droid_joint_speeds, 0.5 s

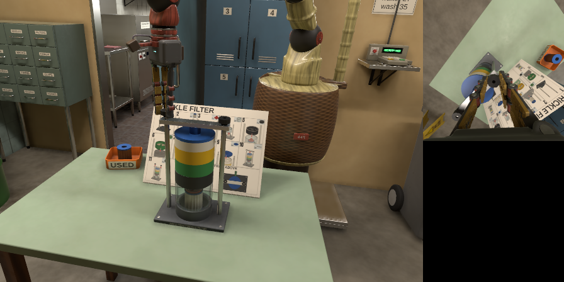R joints 41 36 20 62 0 62 -169, 578 -484 332, 0 0 -100, -80 -61 0, 29. Torso joints 305. Camera 1337 -331 572, -92 -3 -40, -5 100 4

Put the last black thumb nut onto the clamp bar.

[0.00, 0.02, 0.00, -0.01, -0.01, -0.01, 0.92, 0.85, 0.000]
